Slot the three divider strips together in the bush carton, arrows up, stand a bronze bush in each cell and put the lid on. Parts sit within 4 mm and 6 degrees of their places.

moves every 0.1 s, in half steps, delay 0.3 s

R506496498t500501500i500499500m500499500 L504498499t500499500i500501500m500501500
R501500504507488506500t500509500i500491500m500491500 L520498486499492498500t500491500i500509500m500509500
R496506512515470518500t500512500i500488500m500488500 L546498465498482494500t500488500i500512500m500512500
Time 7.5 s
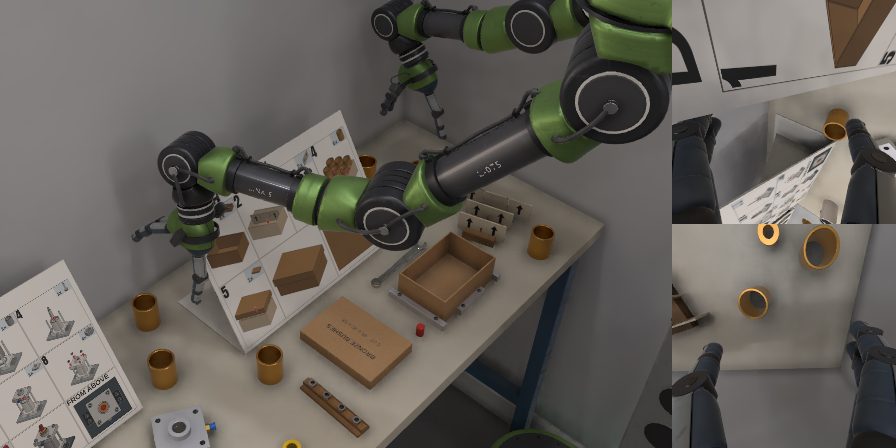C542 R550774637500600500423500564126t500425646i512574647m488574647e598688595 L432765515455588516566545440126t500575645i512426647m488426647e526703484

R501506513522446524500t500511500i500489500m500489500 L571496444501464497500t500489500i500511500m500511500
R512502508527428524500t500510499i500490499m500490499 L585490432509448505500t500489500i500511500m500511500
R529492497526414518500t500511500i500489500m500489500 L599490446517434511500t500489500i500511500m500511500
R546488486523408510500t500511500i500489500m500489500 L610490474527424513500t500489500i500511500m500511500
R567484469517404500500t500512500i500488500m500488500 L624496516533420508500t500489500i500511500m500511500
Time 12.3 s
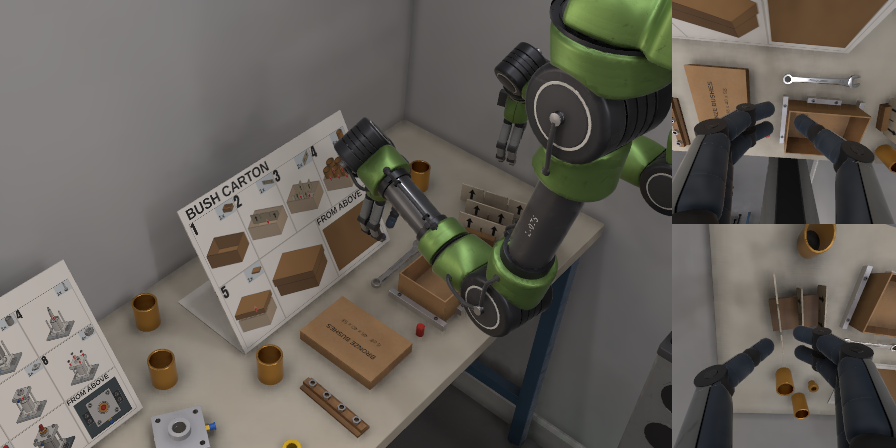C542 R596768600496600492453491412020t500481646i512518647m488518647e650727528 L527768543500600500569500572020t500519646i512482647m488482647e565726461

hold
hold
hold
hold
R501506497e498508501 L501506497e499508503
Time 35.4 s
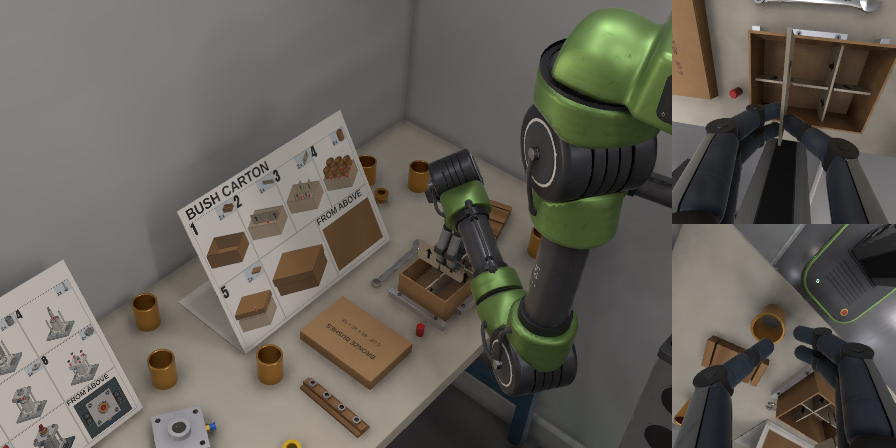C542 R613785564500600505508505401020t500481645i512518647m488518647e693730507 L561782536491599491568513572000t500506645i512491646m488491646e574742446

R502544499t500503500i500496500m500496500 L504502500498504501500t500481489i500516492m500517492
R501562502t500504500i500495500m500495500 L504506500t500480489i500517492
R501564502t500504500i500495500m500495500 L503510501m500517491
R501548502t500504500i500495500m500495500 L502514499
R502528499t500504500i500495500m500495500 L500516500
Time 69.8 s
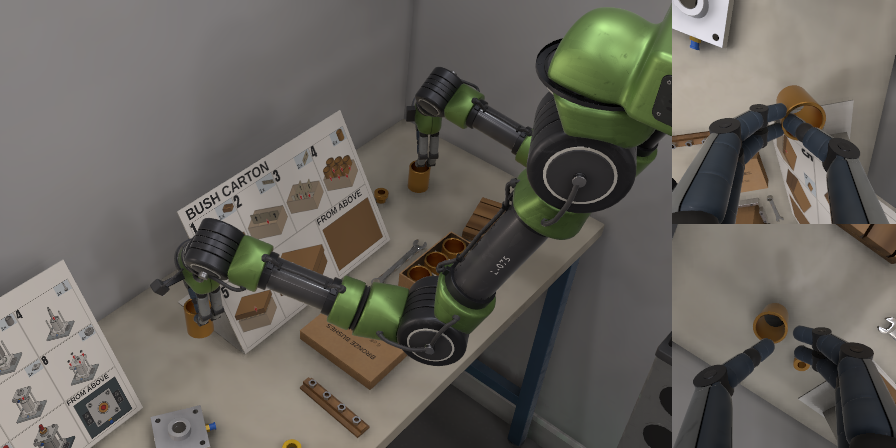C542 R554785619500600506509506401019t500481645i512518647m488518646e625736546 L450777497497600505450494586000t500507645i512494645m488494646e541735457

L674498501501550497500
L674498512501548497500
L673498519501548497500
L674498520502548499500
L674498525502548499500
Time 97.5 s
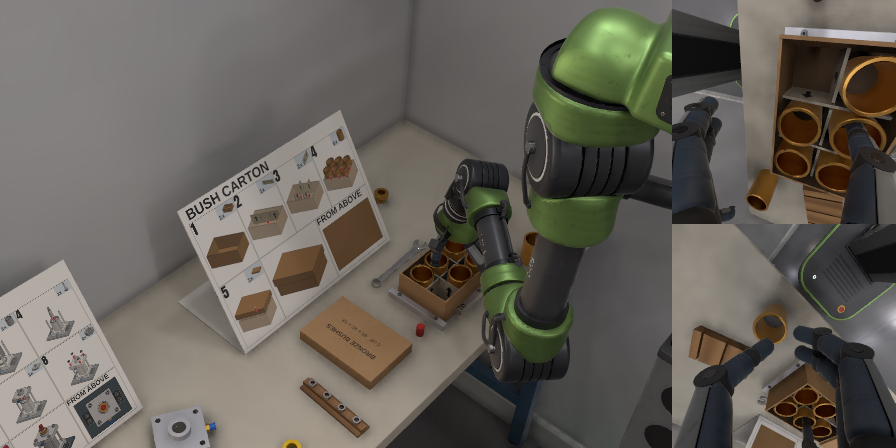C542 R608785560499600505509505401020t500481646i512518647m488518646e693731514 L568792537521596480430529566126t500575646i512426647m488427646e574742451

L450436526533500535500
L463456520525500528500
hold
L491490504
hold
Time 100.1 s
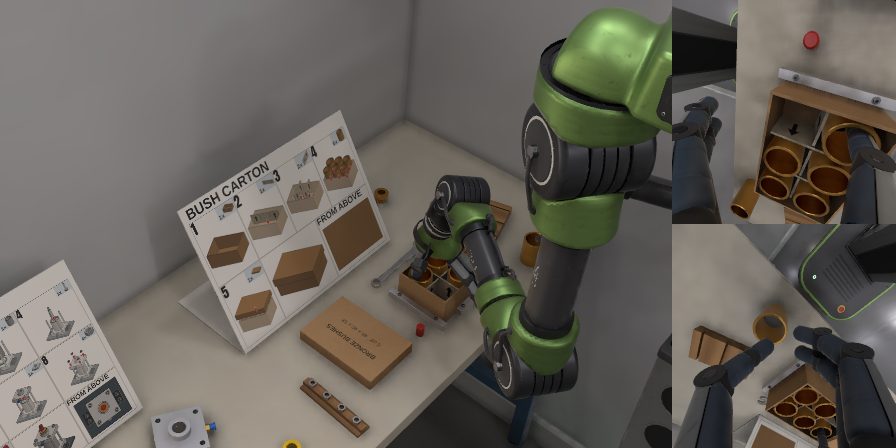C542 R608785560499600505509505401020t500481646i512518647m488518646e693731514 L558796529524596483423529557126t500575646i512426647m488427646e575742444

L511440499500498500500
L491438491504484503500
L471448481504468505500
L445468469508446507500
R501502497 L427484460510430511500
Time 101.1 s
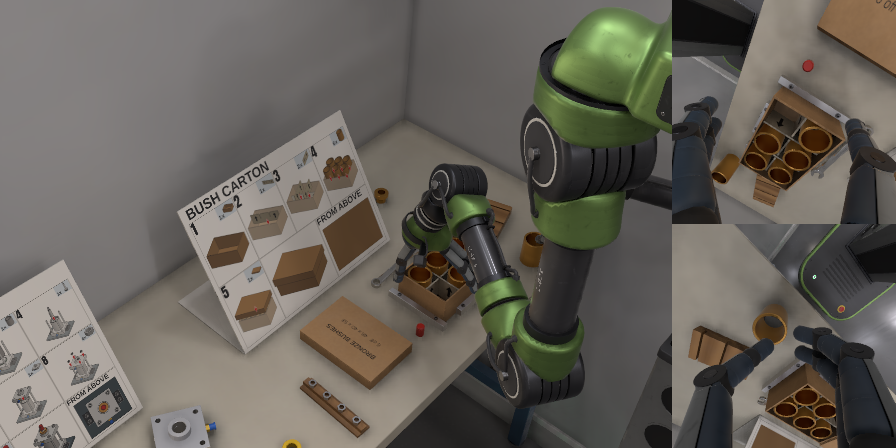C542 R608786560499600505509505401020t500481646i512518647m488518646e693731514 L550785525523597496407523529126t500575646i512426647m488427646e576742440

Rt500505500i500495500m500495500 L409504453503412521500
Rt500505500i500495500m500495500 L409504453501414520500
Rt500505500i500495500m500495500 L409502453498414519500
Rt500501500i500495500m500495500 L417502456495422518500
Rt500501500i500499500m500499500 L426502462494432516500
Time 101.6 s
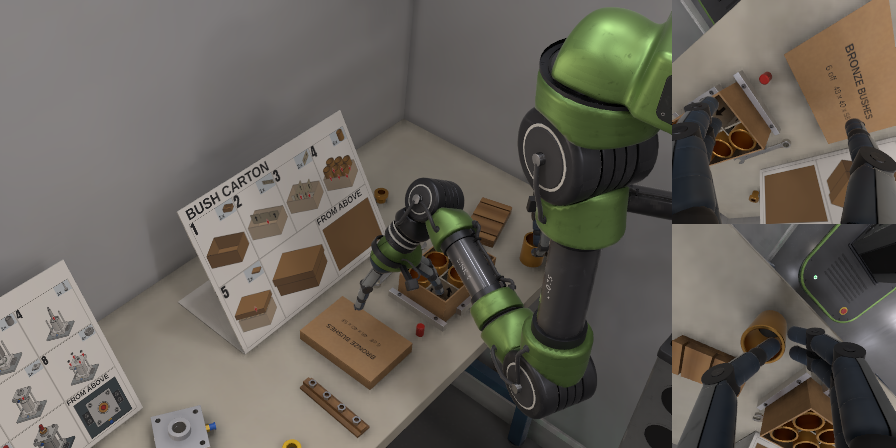C542 R609796560499600505509505401006t500488646i512511647m488511647e693731514 L532785516509599511404512473126t500575646i512426647m488427646e579741437

Rt500509496i500494497m500494497 L450502475494452512500
Rt500518491i500489494m500488494
Rt500522486i500484491m500484491 L490498494
Rt500521488i500485492
Ri500484492m500483491
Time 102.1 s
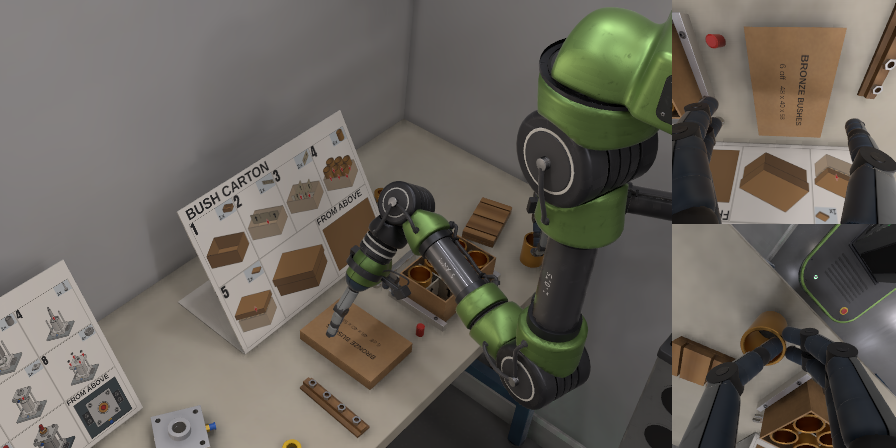C542 R609796560499600505509505401000t500491646i512506646m488507647e693731514 L516786508493599510428502430126t500575646i512426647m488427646e577742442

Rm500483492
hold
hold
R499496498
hold
R499496498
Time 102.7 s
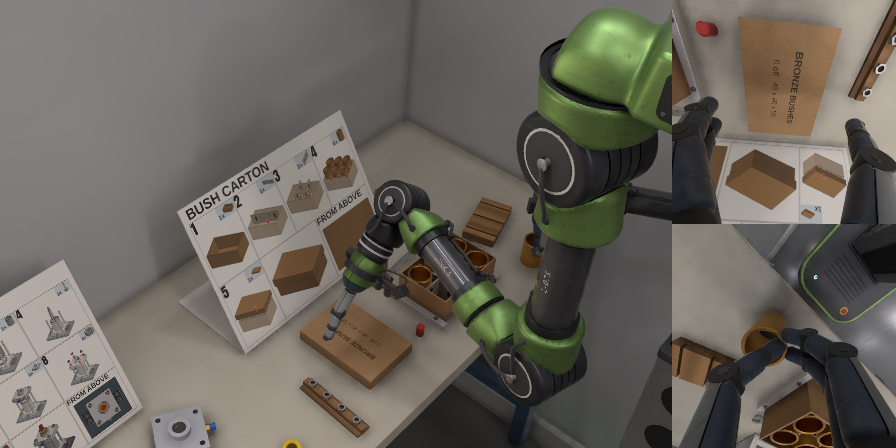C542 R609796560499600505509505401000t500494644i512505645m488507646e693731514 L515786508491599509432500427126t500575646i512426647m488427646e577742443

hold
hold
R500468500
R499440498
R493408495
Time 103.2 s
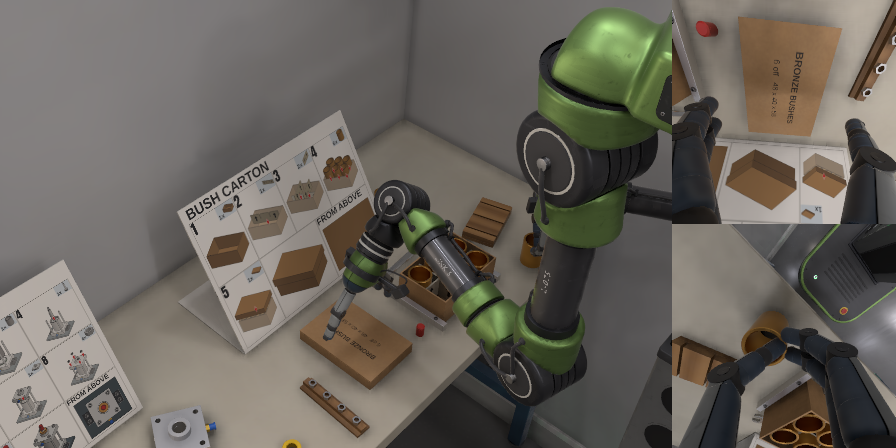C542 R608796559499600505509505401000t500494644i512505645m488507646e692731514 L515786508491599508432500427126t500575646i512426647m488427646e577742443

R480396485500496500500
R450410464500480500500
R416434441500462500500
R389464422500448500500
R373482412500442500500
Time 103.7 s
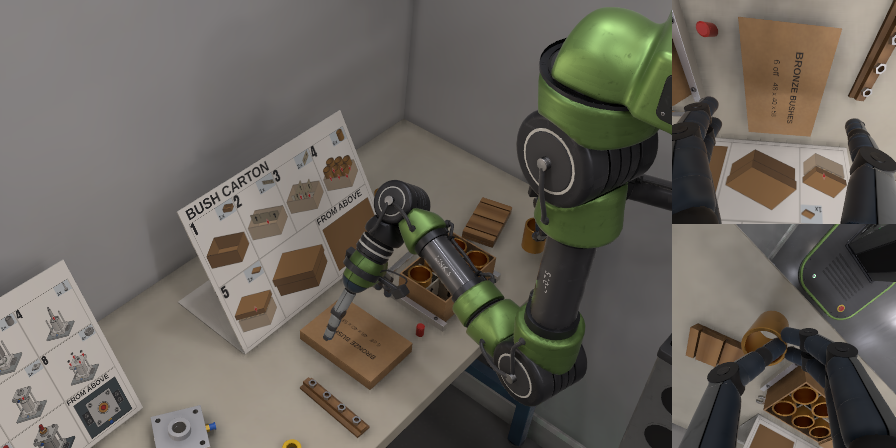C542 R607783559499600505510505401000t500494644i512505645m488507646e692732515 L515786508491599508432500427126t500575646i512426647m488427646e577742443

R369494408500442500500
R366498407498442501500
R366498407498442501500
R370498410498442501500
R388498419498450501500
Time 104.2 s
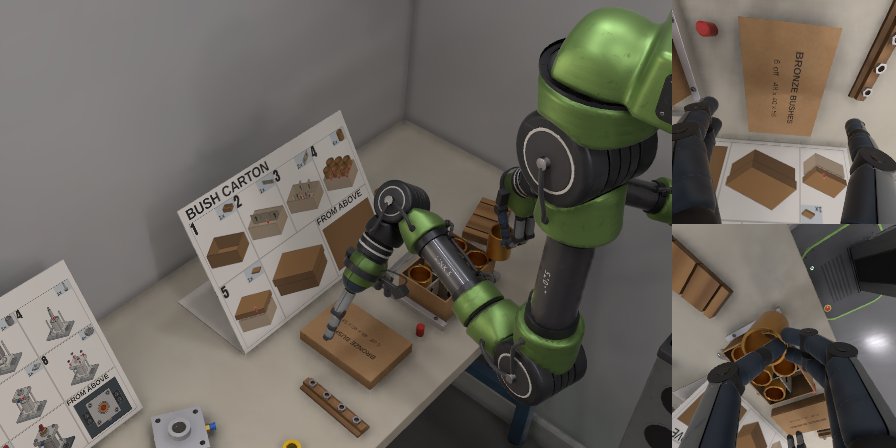C542 R585777544498600505542505409000t500494644i512505645m488507646e681737527 L514786508491599508432500427126t500575646i512426647m488427646e577742443

R411498434498460501500
R442498459498474501500
R470498479
hold
R498498496
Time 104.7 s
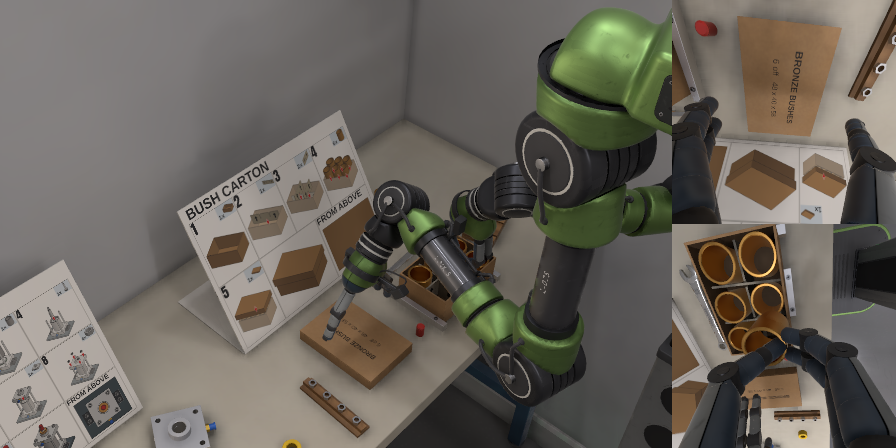C542 R563778529497600503569504428000t500494644i512505645m488507646e661741528 L514786508491599508432500427126t500575646i512426647m488427646e577742443

Rm500482491
R502498499501500502500
hold
hold
R502506499502500504500
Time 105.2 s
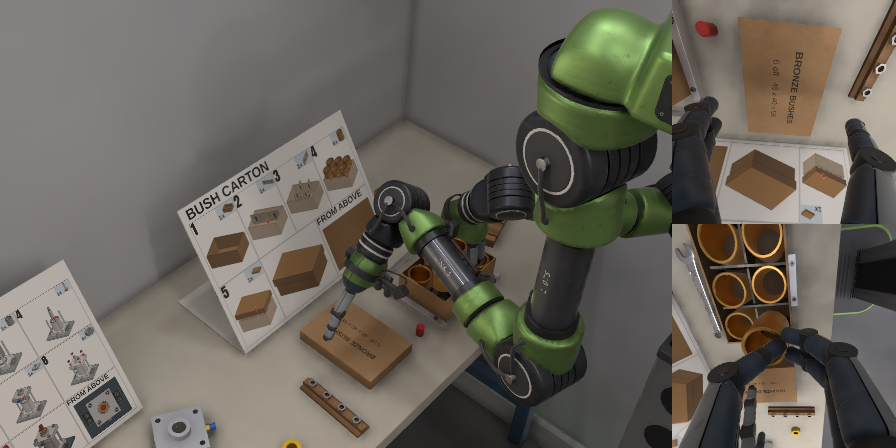C542 R560778527497600502572504431000t500494644i512505645m488506646e658742528 L514786508491599508432500427126t500575646i512426647m488427646e577742443

R504514498503498507500
R504520498
R503520496
R503520496
R502522495
R503530496
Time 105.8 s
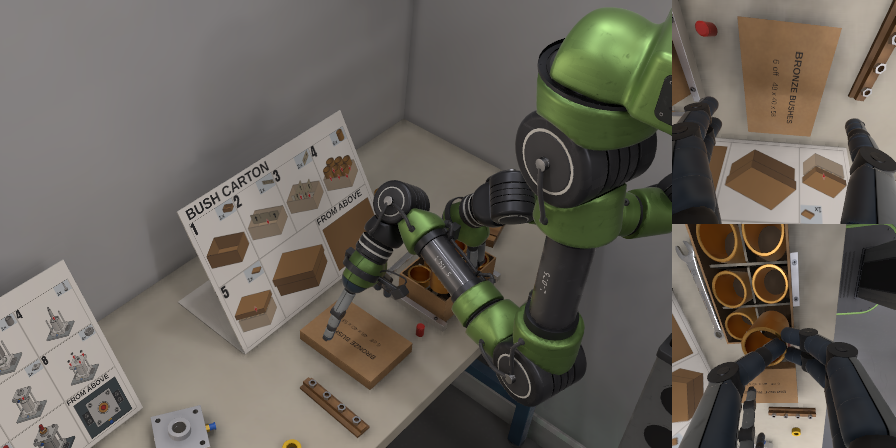C542 R560779527494600504573507432000t500494644i512505645m488506646e659742528 L514786508492599509432500427126t500575646i512426647m488427646e577742443

R503538496
R504544498
R502544499
R502532499
hold
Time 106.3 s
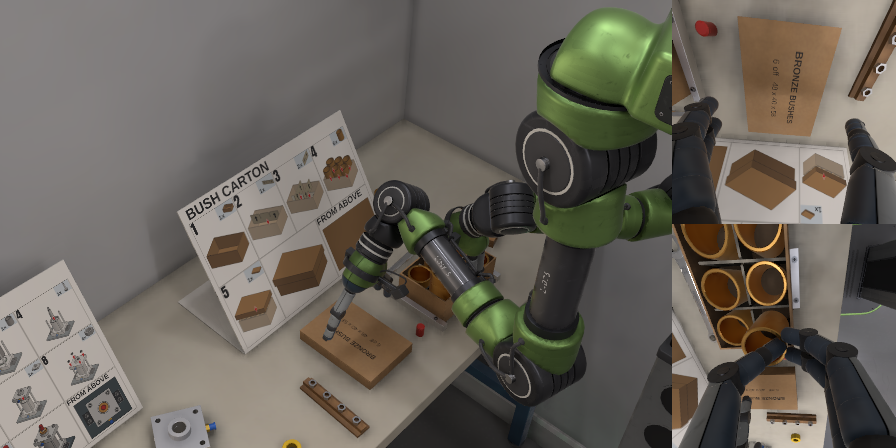C542 R560785527494600504573507432000t500494644i512505645m488506646e661741529 L514786508492599508432500427126t500575646i512426647m488427646e577742443

Rt500519490
hold
hold
hold
hold
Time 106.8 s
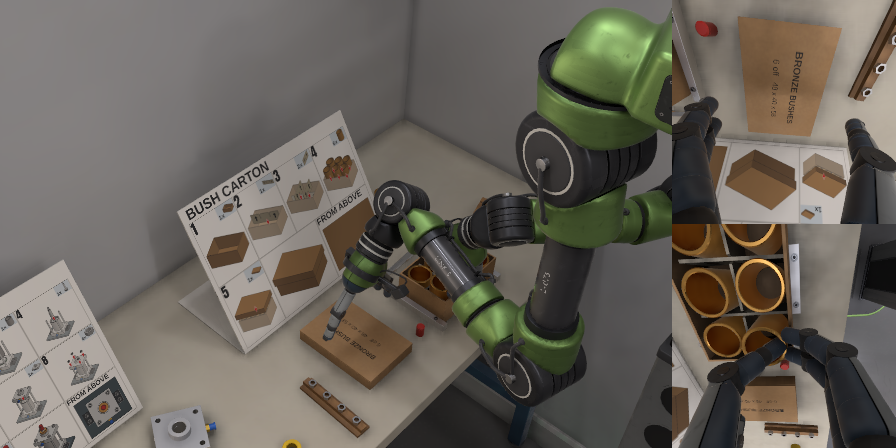C542 R560791527494600504573507432000t500493644i512505645m488506646e661741529 L514786508491599509432500427126t500575646i512426647m488427646e577742443

R504498498
R504500498
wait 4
Rt500510495i500492497m500491496
R502498499t500501500i500499500m500499500
Rt500499500i500501500m500501500
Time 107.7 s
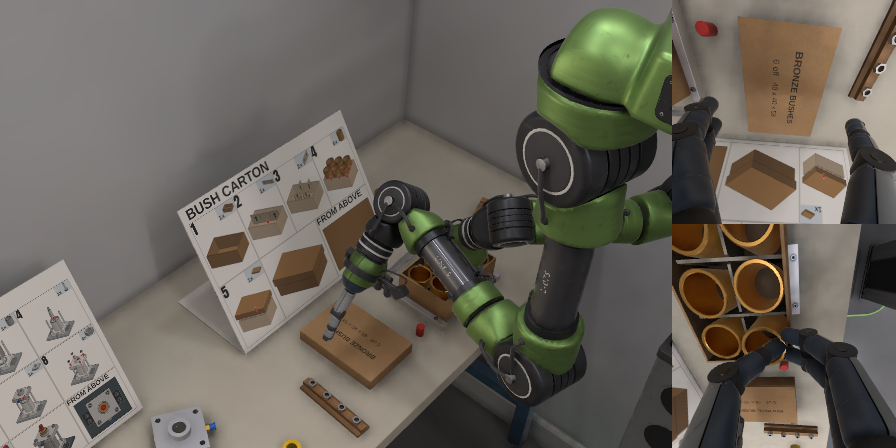C542 R560791527494600504573507432000t500493645i512505645m488506646e662741529 L514786508491599509432500427126t500575646i512426647m488427646e577742443

Rt500498500i500503500m500503500
Rt500497499i500504500m500504500
Rt500495500i500506500m500506500
Rt500495500i500506500m500505500
hold
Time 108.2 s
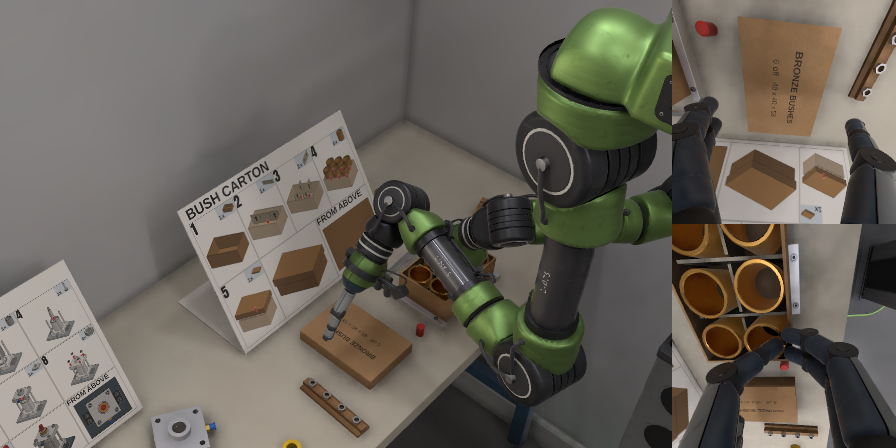C542 R560791527493600504573508432000t500491645i512506646m488507646e662741529 L514786508491599509432500427126t500575646i512426647m488427646e577742443

Ri500503501m500502501
hold
hold
Rt500499500
R502490499t500491501i500509500m500509500
R502472504t500483501i500517500m500517500
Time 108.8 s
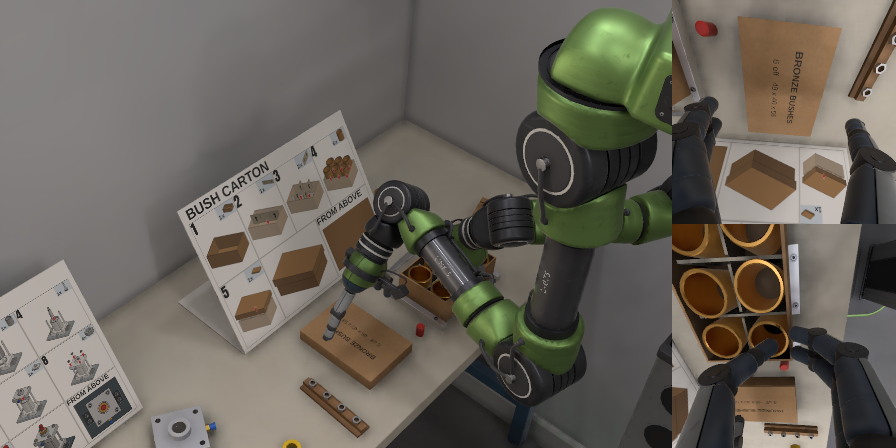C542 R560791527493600504573508432012t500485645i512514647m488514647e662741529 L514786508491599508432500427126t500575646i512426647m488427646e577742443

R504452518499502498500t500483500i500517500m500518500
R507438541497502493500
R506438555495500489500
R507448556493500490500
R506464544496500491500
R506478526497500495500
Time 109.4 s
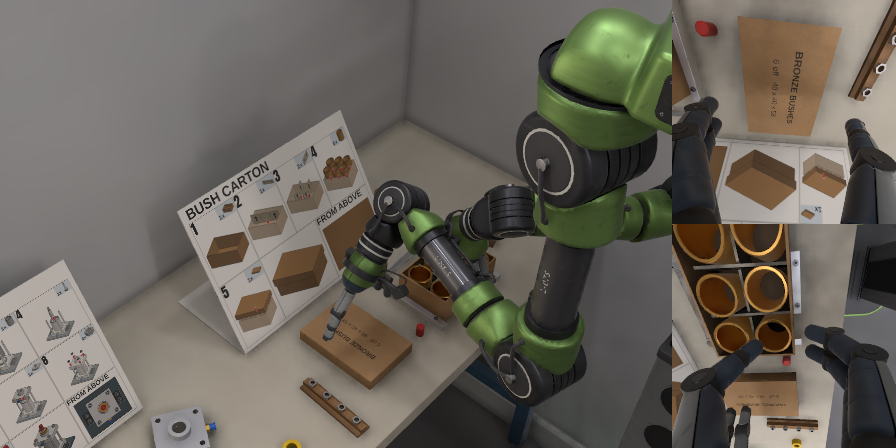C542 R561786529494600504572507431046t500468646i512531647m488531647e661741529 L514786508491599509432500427126t500575646i512426647m488427646e577742443

hold
hold
hold
hold
R500500500 L502528499
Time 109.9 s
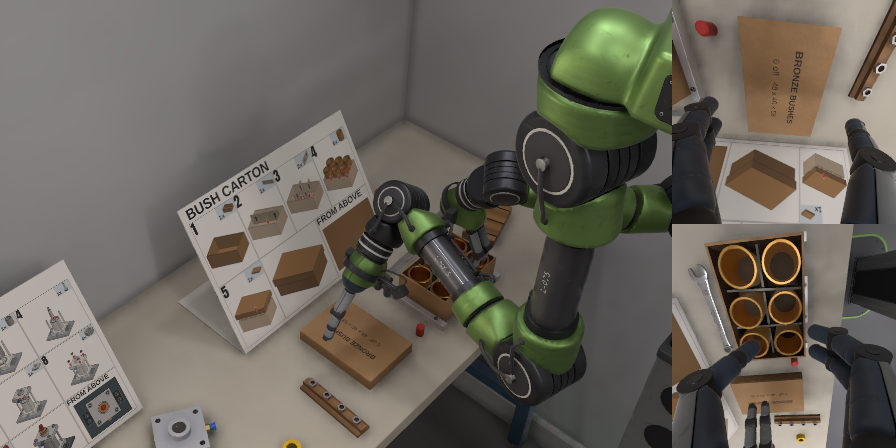C542 R562779537500600500573500431050t500466645i512533647m488533647e659742527 L514786508492599508432500427126t500575646i512426647m488427646e577742443

L502558499
L502584499502500499500
L502592499t500496500i500504500m500505500
L504586498t500495500i500505500
L504574498i500505500m500505500
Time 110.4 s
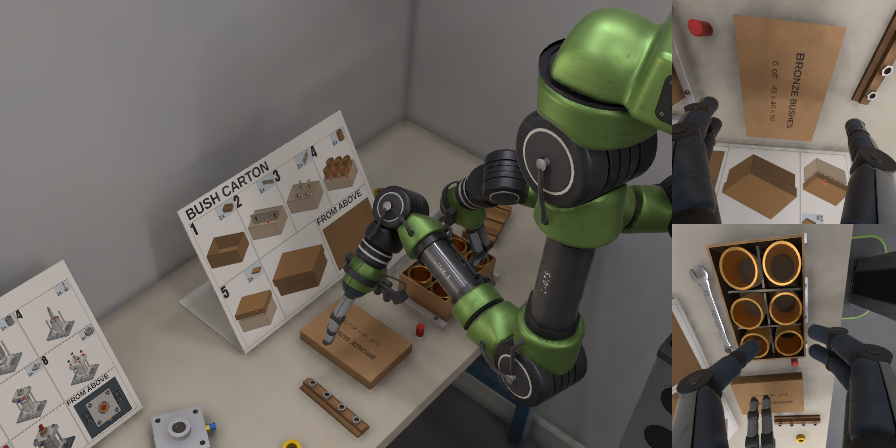C542 R562779537500600500573500431050t500466645i512533647m488533647e659742527 L514791508492599508432500427126t500575646i512426647m488427646e577742443

L504550498t500496500i500504500m500505500
L502528499t500496500i500505500m500505500
Lt500499500m500502500
Li500501500
Lt500495502i500502501m500504501
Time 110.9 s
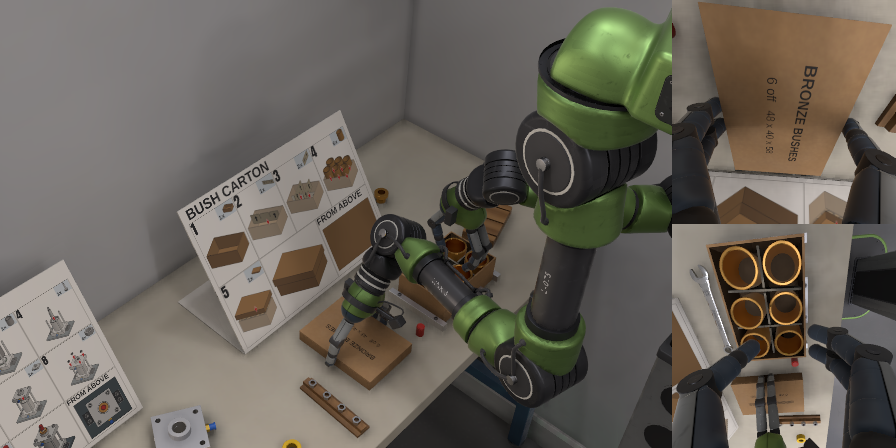C542 R562779537500600500573500431050t500466645i512533647m488533647e659742527 L515805508492599509432501427119t500569646i512433647m488433646e577742443

Lt500493502i500503501m500505501
Lt500492502i500504502m500506502
Li500505501
Lt500494501
hold
R505500502 L502496499m500506501
R519502517500502500500 L502472499
R536506538500504500500 L503442501
R560510564500506500500 L510412506
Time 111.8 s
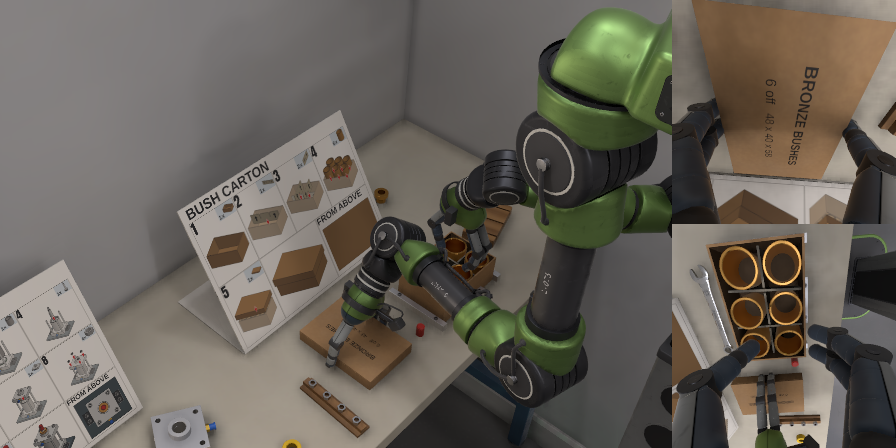C542 R562779537500600500573500431050t500466645i512533647m488533647e659742527 L515806508492599509432501427116t500568645i512434647m488434647e577742443

R577514585500508500500 L519398513501504502500
R590516599500508500500 L535410526499526503500
R591518601500510500500 L550434536499552503500
R580516588 L565460548499572503500
R562512570503506501500 L577480558500584504500
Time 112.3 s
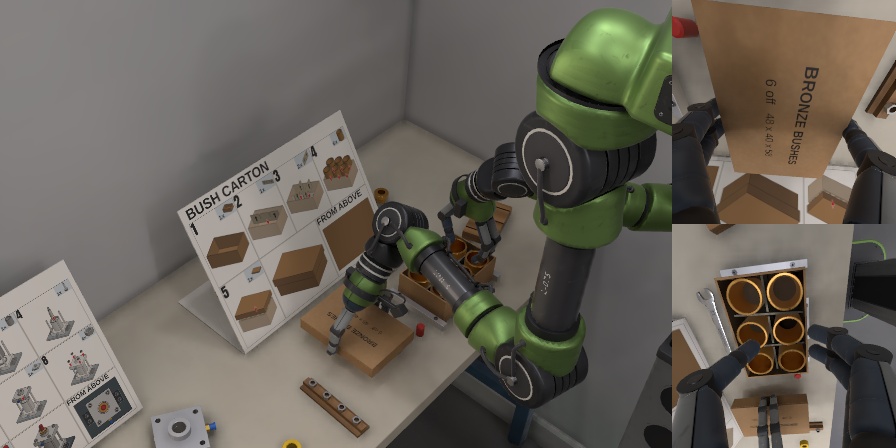C542 R569780545500600500571500429050t500466645i512533647m488533647e666741526 L515796509492599510432501427116t500568645i512434647m488434646e577742442

R541506543503504501500 L586490563502588504500
L588494568502588504500
L590496568504588503500
L590496568504590503500
R503500501 L591496569505590502500
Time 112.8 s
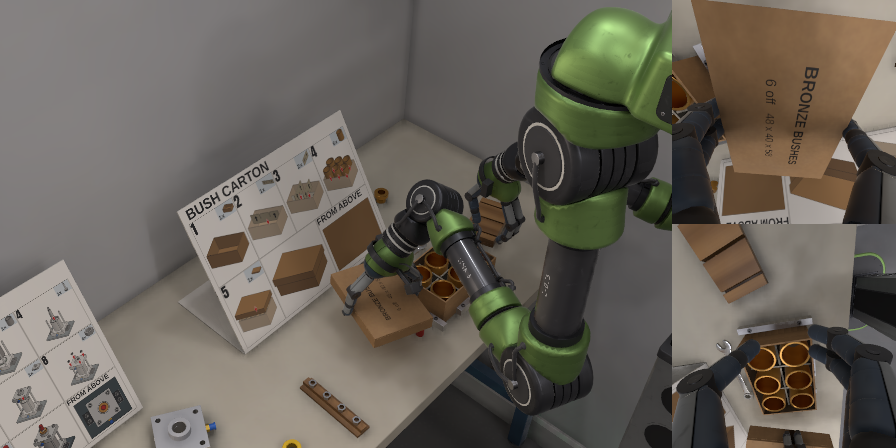C542 R583783561500600500567500426050t500466645i512533647m488533647e675739518 L527787518494599512407499462116t500568645i512434647m488434646e578741438

L591496569505590502500
L591496569505588502500
L588498568505588502500
L581498563505580502500
L571498555504570500500
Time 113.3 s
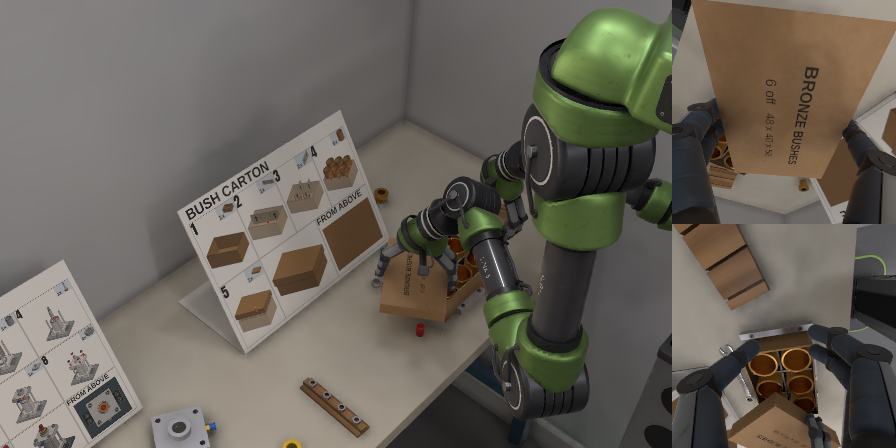C542 R584783562500600500567500426050t500466645i512533647m488533647e675738517 L545786531500599515402497521116t500568645i512434647m488434646e576741435

L549496537504548500500
L527498520
hold
hold
hold
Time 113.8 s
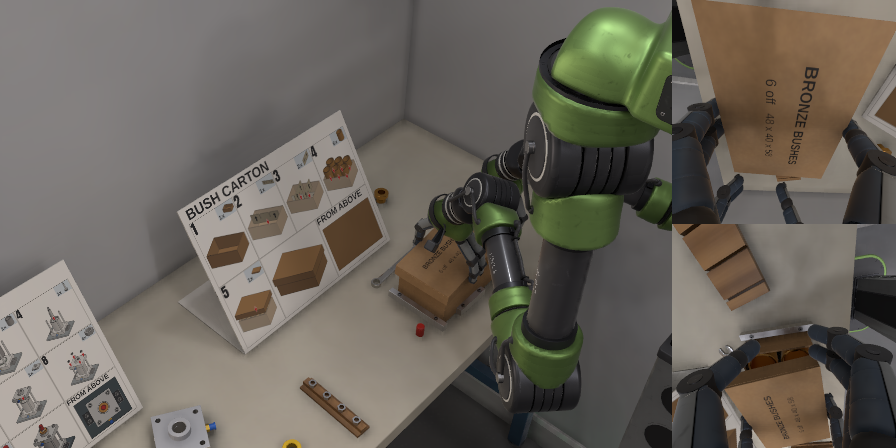C542 R584783562500600500567500426050t500466645i512533647m488533647e675738517 L560786543506599515425495565116t500568645i512434647m488434646e575741437

hold
L499506498501500497500
L498512496
L500516496501500497500
L501516497
